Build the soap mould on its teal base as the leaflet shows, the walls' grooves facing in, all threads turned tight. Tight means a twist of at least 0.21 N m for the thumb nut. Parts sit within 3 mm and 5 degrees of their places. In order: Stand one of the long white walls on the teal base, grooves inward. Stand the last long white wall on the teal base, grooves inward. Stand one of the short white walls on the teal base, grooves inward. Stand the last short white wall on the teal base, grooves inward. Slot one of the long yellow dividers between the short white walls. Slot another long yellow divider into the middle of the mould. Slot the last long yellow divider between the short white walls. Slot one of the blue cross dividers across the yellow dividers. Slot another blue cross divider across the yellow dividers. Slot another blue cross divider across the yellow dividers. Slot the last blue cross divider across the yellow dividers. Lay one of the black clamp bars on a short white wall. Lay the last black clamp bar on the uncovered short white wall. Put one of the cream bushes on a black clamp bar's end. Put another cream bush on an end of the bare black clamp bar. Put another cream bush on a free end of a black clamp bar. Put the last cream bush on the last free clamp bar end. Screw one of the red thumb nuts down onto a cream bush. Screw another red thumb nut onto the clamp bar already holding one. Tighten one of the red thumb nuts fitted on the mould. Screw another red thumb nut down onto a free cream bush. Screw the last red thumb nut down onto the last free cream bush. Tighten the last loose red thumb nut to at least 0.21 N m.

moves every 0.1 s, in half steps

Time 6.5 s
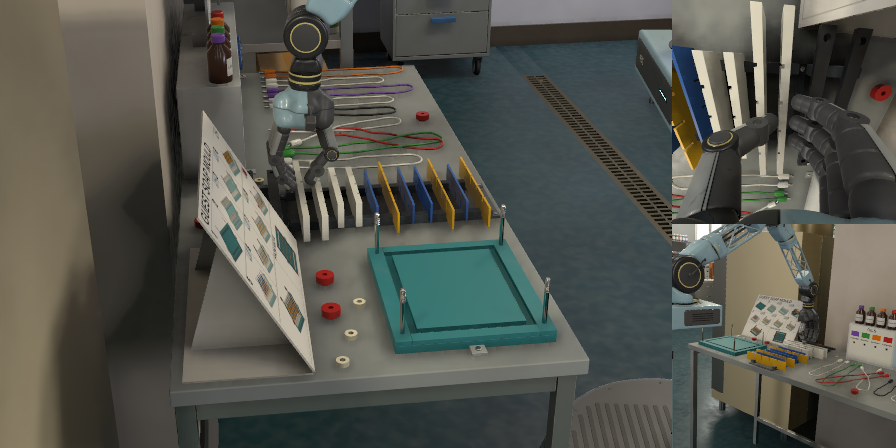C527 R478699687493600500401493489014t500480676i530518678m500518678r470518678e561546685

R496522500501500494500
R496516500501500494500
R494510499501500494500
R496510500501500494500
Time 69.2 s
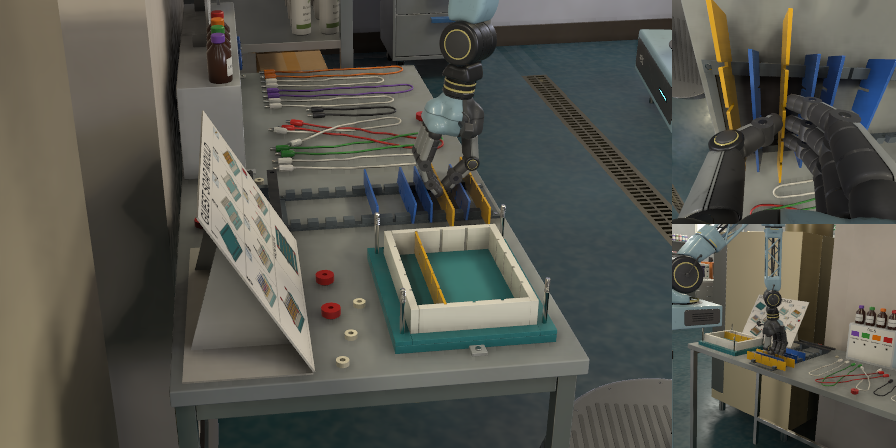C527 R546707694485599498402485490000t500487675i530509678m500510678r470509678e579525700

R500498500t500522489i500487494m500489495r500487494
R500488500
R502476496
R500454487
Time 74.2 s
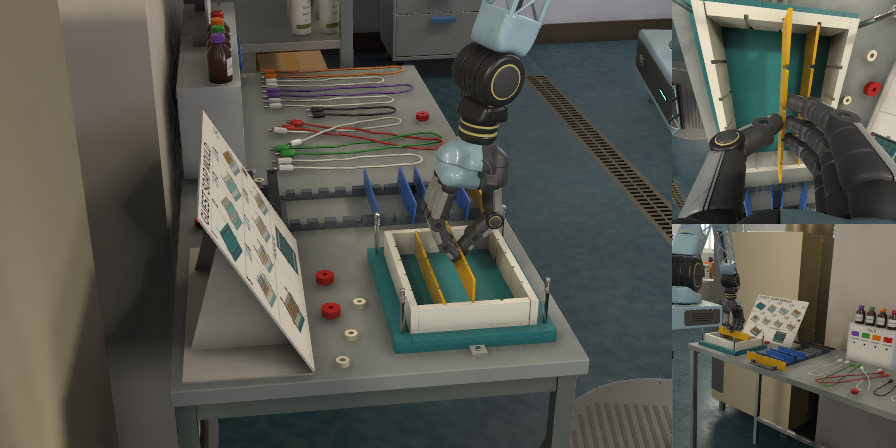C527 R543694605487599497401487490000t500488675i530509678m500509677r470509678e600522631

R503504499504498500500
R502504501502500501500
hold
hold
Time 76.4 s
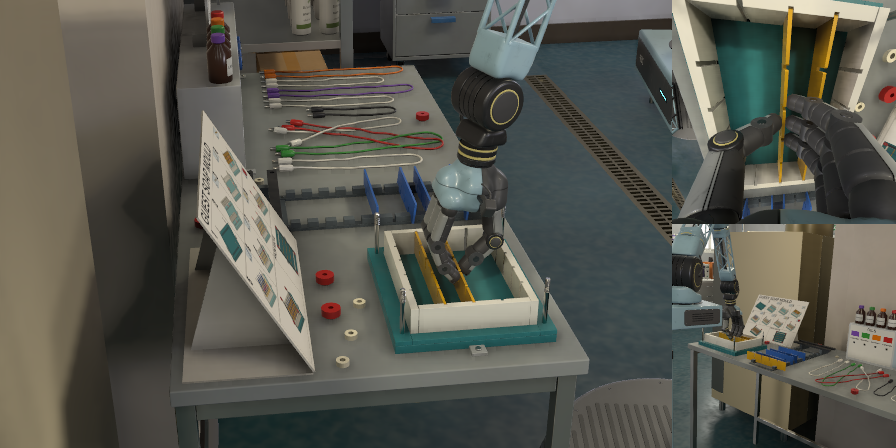C527 R543703605488599499401488489002t500486676i530511678m500511678r470511678e596529626

Rt500498500i500502500m500502500r500502500
R500492500t500498499r500502499
R500482500
R501466503t500499500i500502500m500501500r500502500
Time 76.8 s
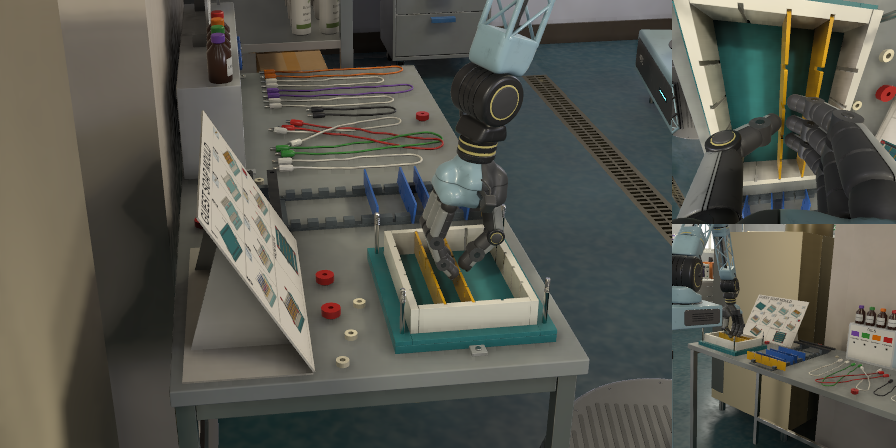C527 R543701605488599499401488489005t500484675i530513678m500513678r470512678e596527627

R504448524m500501500
R511438552m500501500
R518448590m500501500r500501500
R523468617500500500500
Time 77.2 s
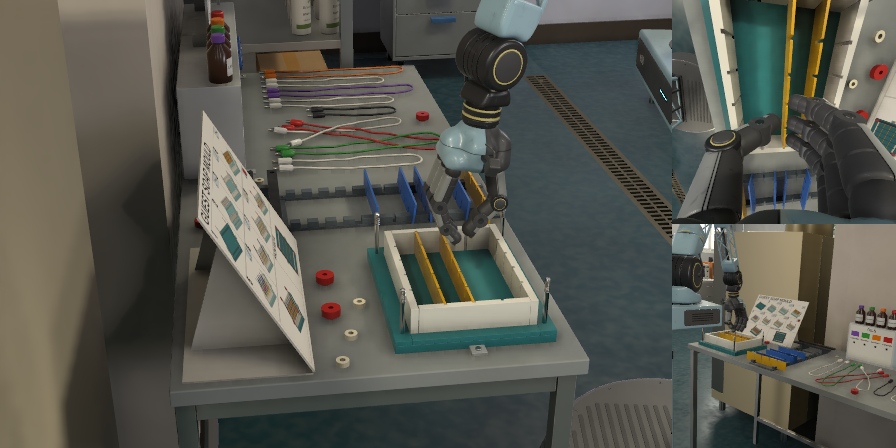C527 R546690617487599498401487489007t500483675i530514678m500514678r470514678e602518636

R527486632
R528494634500500500500
R527498636
R526500634500500500500
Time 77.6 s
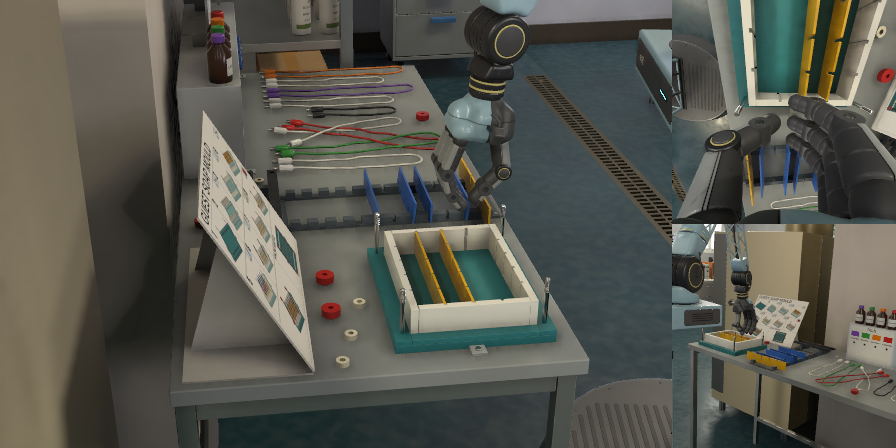C527 R551688644487599498401487489007t500483675i530514678m500514678r470514678e600512654

R525500626
R525500617502500501500
R523500610
R522502605
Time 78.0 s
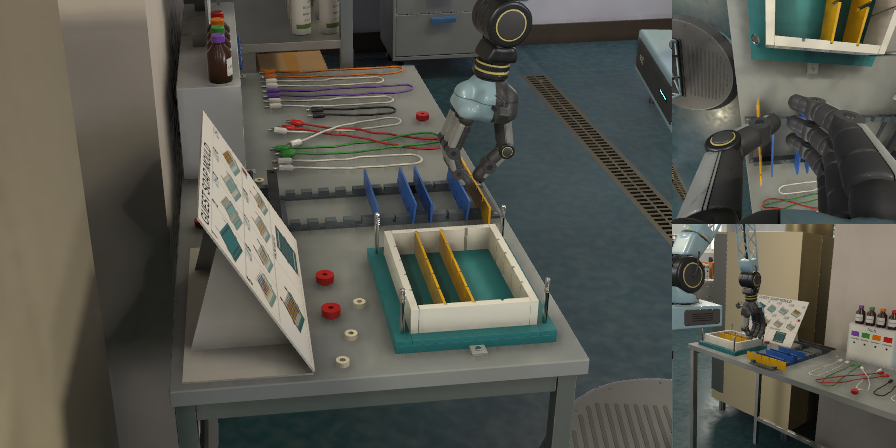C527 R556688667486599498402486489007t500483675i530514678m500514678r470514678e599509671

R521502602500500500500
R521506602
R520512600
R519522591
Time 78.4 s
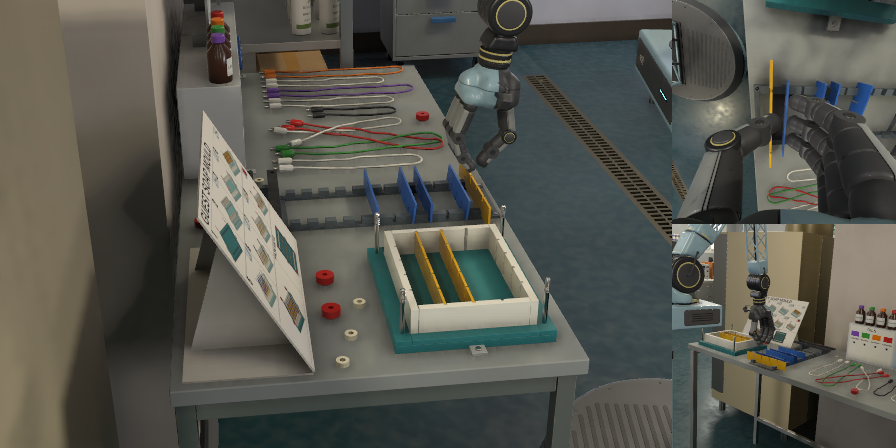C527 R561690687486599498402486489007t500483675i530514678m500514678r470514678e598509688

R515532576
R510536553502500501500
R506532529
R502522510
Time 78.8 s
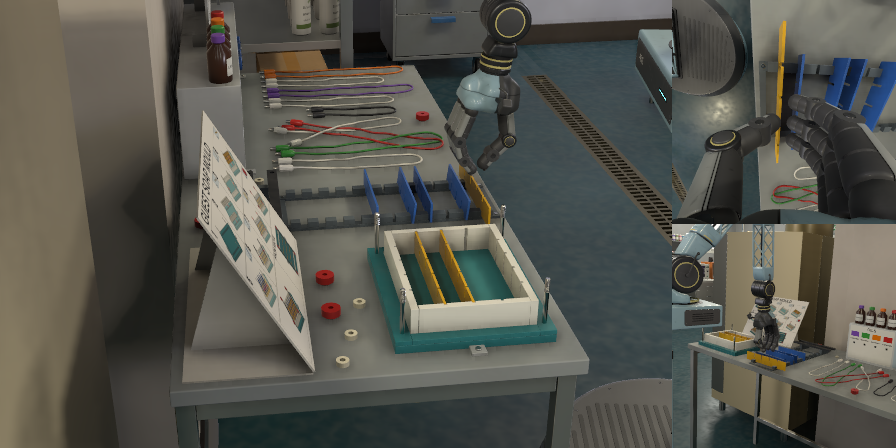C527 R562696696486599498402485489007t500483675i530514678m500514678r470514678e592513697

R501510503
hold
hold
hold
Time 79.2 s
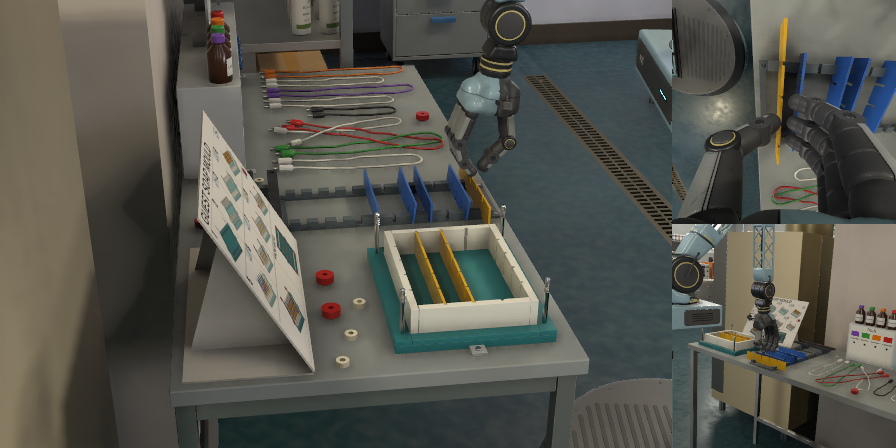C527 R562697696485599499402485489007t500483675i530514678m500514678r470514678e590514697

hold
R501516498499502502500
R501532498
R501538498
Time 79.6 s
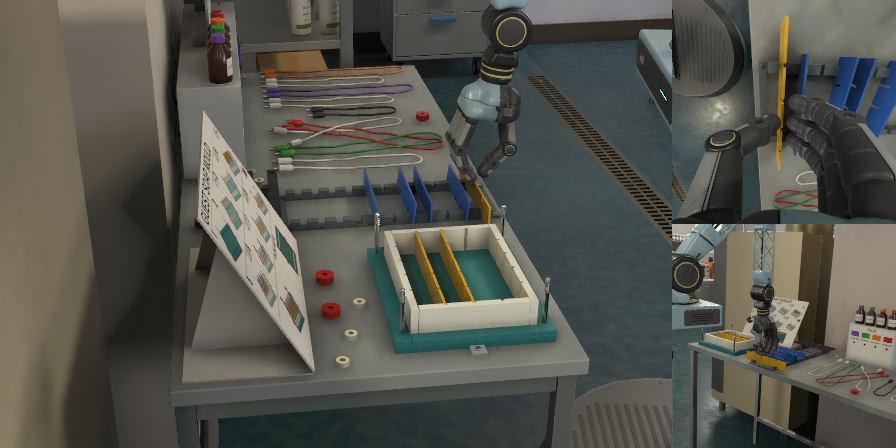C527 R562702696485599498402485490007t500483675i530514678m500514678r470514678e587517697

R500532500
R502524501
R500518500
R498512499
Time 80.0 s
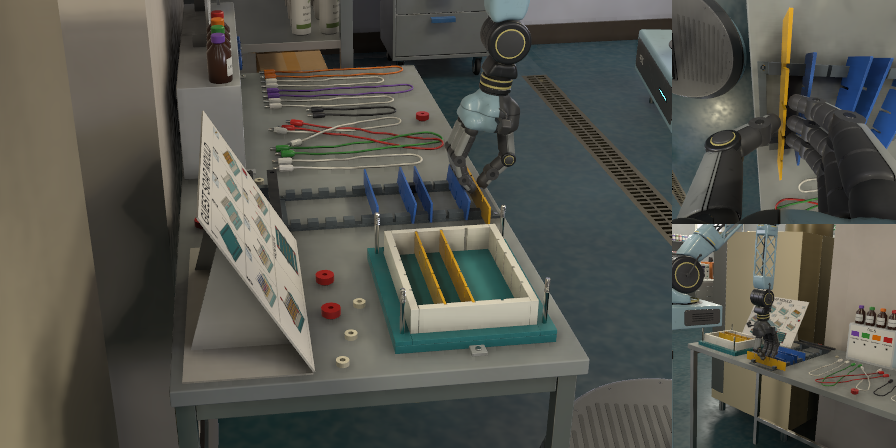C527 R563706696485599498402485490007t500483675i530514678m500514678r470514678e581522696

R498506499
R500502500
hold
hold
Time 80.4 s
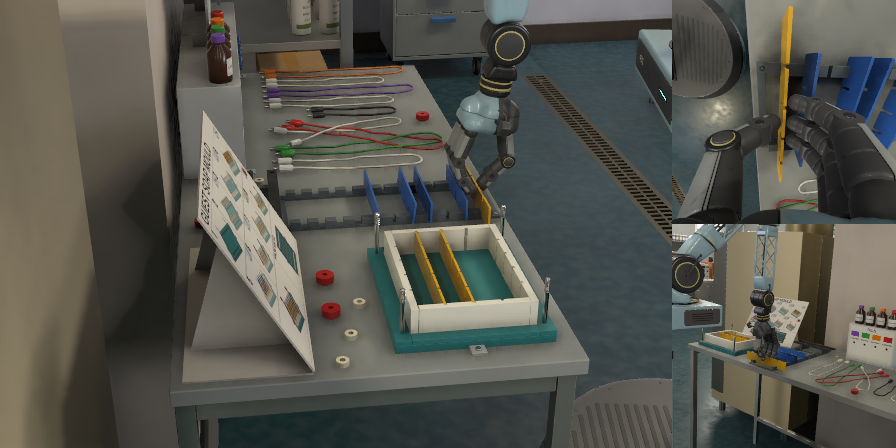C527 R562707696485599498402485490007t500483675i530514678m500514678r470514678e580523696

hold
hold
Rt500501500i500497500m500498500r500498500
Rt500504500i500495500m500496500r500495500
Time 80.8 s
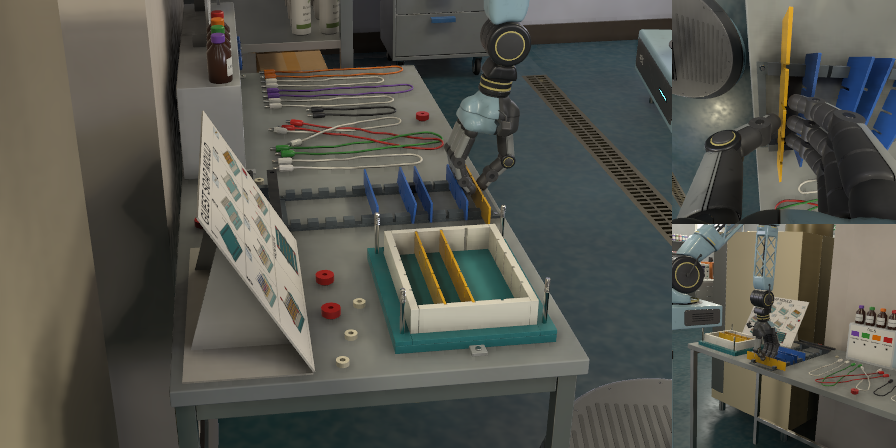C527 R562707696485599499402485490006t500484675i530513678m500513678r470514678e580523696

Ri500495500m500496500
Rt500504501i500495500m500495500r500495500
Rt500499500i500499500m500495500r500496500
Rt500506497i500496498m500498498r500497498
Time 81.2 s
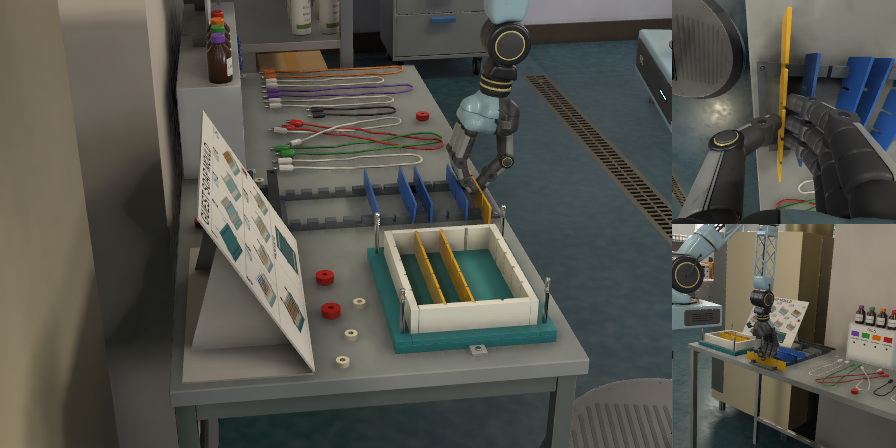C527 R562707696485599498402485490001t500485676i530510679m500509678r470509679e580523696

Rt500515493i500492496m500494497r500493497
Rt500523488i500488495m500491495r500490495
R500496500i500489495m500490496
R500484500t500522489i500488495m500489496r500488495
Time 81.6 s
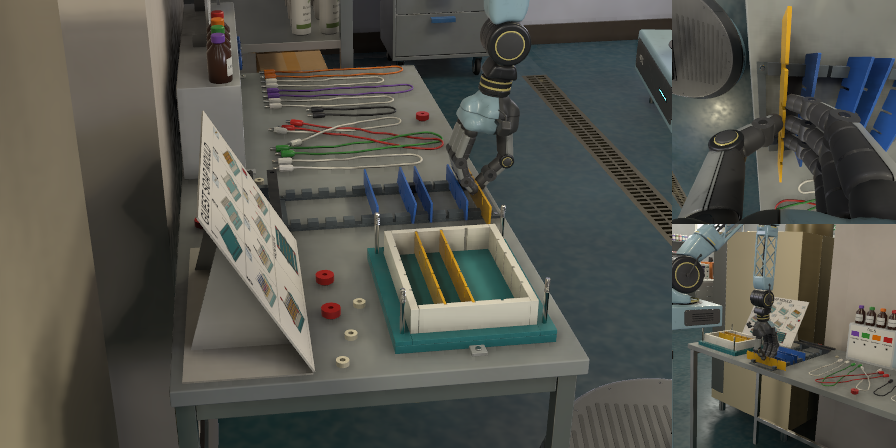C527 R562706696485599499402485490000t500488675i530509678m500509677r470509678e581523696

R500466496
R501440489
R500418476
R495402449498500499500
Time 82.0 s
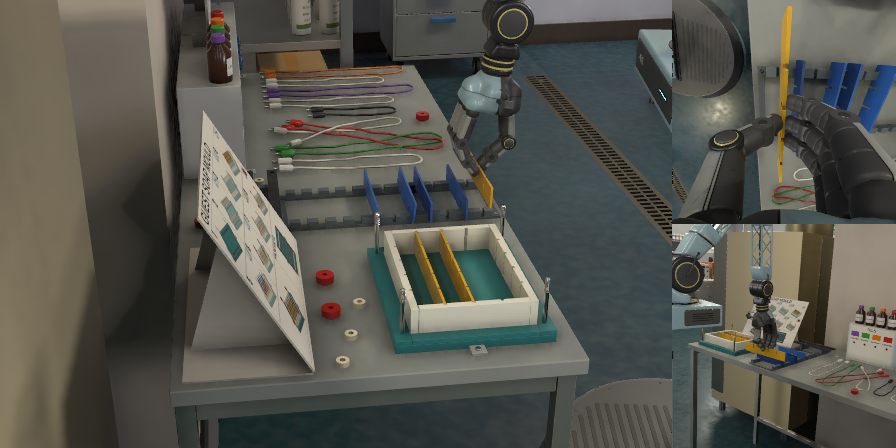C527 R562694693484599498402484490000t500488675i530509678m500509678r470509678e592513695

R493402420
R491420392
R491442377e559468435
R489466367e532486442
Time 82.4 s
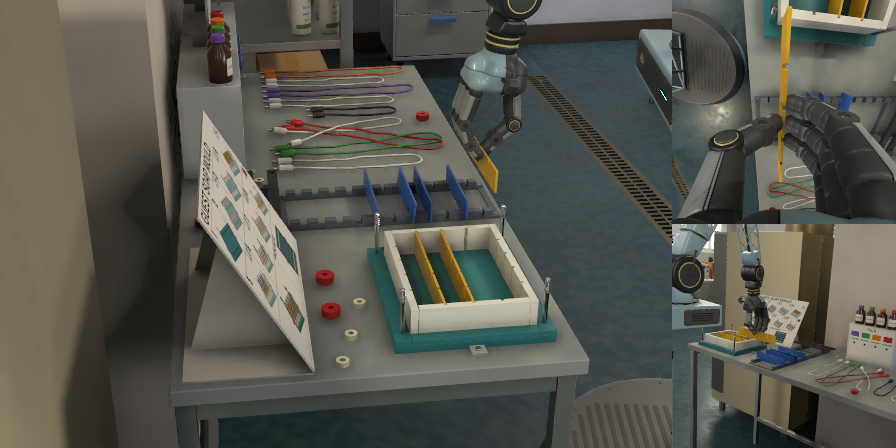C527 R561679673485599498402485490000t500488675i530509678m500509678r470509678e609502683

R486478359498500499500
R486488350e500506443
R489496358496498498500e490512447
R490502370e485516442
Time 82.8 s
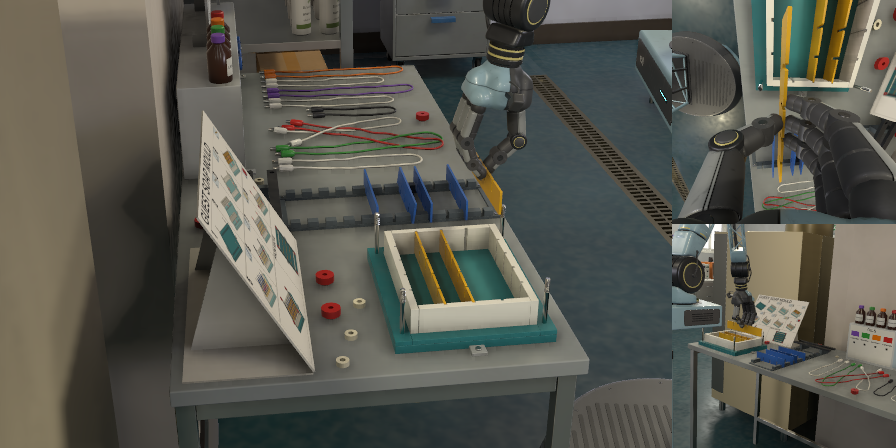C527 R558677648485599498402485489000t500488675i530509678m500509678r470509678e610503671

R490506370e486518431
R490512365e482524425
R489522367497500501500
R491530383
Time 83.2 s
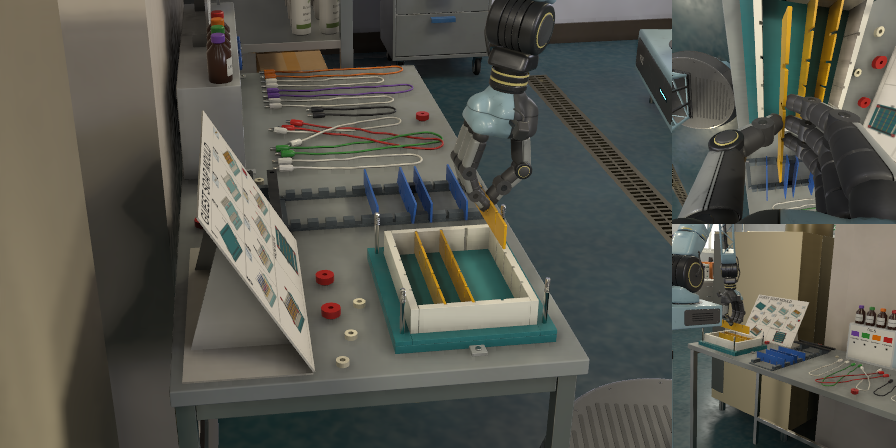C527 R556680618486599496402485489000t500488675i530509678m500509678r470509678e607507656

R494542409
R496542438
R497538470
R498526490
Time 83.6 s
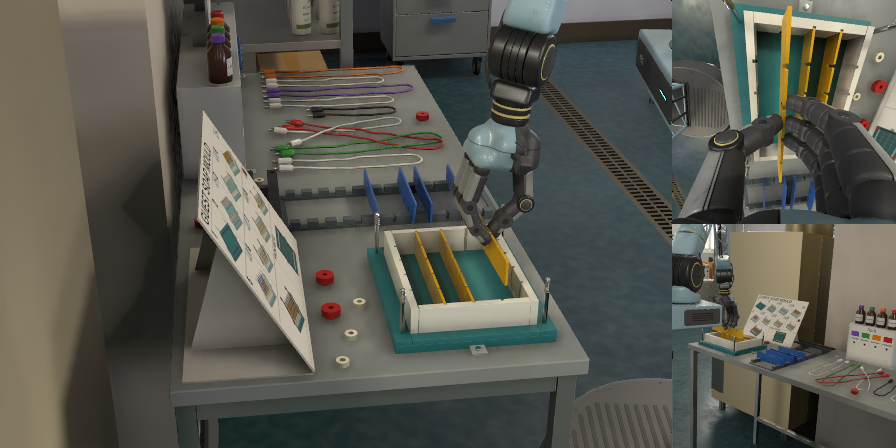C527 R555688607486599496402485489000t500488675i530509678m500509678r470509678e603514643

hold
hold
hold
hold
